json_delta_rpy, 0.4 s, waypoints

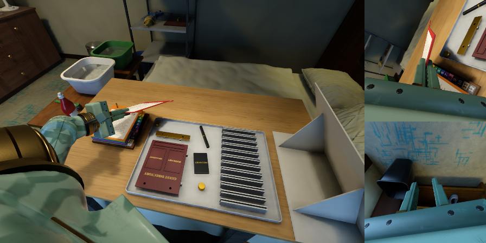R 23 -442 456, 10 -41 -91, 79 59 -18, 30. L 350 490 950, 93 5 -35, -30 -44 -85, 2. Base. Head 39 46. Camera 134 51 1361, 54 44 -72, 63 -78 0

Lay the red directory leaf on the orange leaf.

{"right": {"position": {"x": 0.1, "y": 0.0, "z": -0.1}}, "left": {"position": {"x": -34.5, "y": 32.9, "z": -31.4}, "rotation": {"roll": 18.8, "pitch": -6.6, "yaw": 12.3}, "grip": 0.00}, "head": {"pan": -0.1, "tilt": 0.1}}
